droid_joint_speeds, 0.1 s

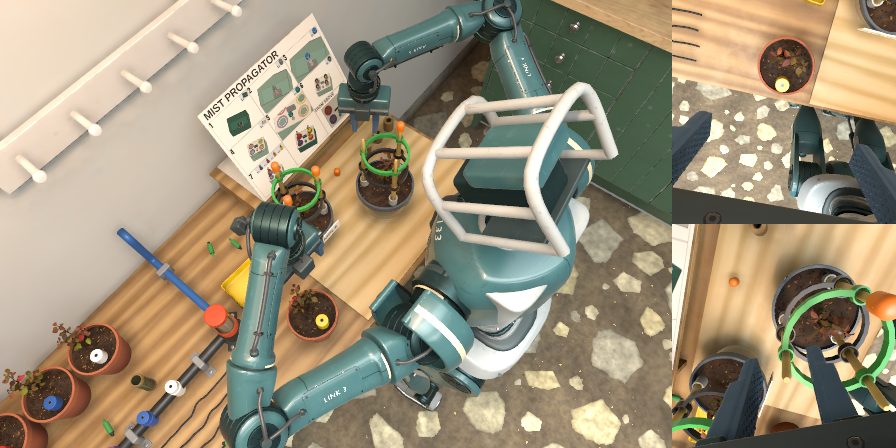R joints 116 32 -99 100 -68 92 -55, 431 -110 326, 0 0 -100, -85 -53 0, 36. L joints 134 69 -89 123 129 -115 63, 279 281 422, 0 0 -100, 0 -100 0, 110. Torso joints 426. Base. Camera -17 431 1258, 33 -29 -90, -77 -64 -7

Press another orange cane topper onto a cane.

[-0.23, 0.47, -0.14, 0.00, -0.32, -0.07, -0.48, 0.67, 0.00, 0.00, 0.00, 0.00, 0.00, 0.00, 0.00, 0.00, 0.000, 0.000, 0.000, 0.00]
